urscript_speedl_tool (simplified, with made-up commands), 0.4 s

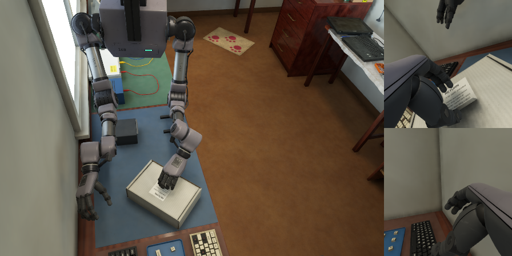R -253 998 471, 51 67 -55, -39 -39 -84, 69, tips 15 5 125, 24 89 126, 5 89 126, -15 89 121, -37 90 109. L -36 1110 661, -21 95 -25, 48 32 81, 42, tips 16 -15 124, 23 -72 126, 5 -72 126, -13 -68 122, -33 -70 110. Base. Camera 1989, 5 75 66, 100 -7 0

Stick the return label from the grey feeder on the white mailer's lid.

right: speedl(in_tool([0.000, 0.000, 0.000, 0.00, 0.00, 0.00]), a=5)
right: rq_move(70)
right: set_thumb([0.000, 0.000, 0.000])
right: set_index([0.000, 0.000, 0.000])
right: set_middle([0.000, 0.000, 0.000])
right: set_ring([0.000, 0.000, 0.000])
right: set_little([0.000, 0.000, 0.000])
left: speedl(in_tool([0.004, -0.004, 0.022, -0.65, 0.05, -0.01]), a=5)
left: rq_move(36)
left: set_thumb([0.000, 0.041, -0.006])
left: set_index([0.003, -0.034, -0.001])
left: set_middle([0.000, -0.033, -0.001])
left: set_ring([-0.003, -0.041, 0.000])
left: set_little([-0.007, -0.033, -0.001])
set_base([0.000, 0.000, 0.000])
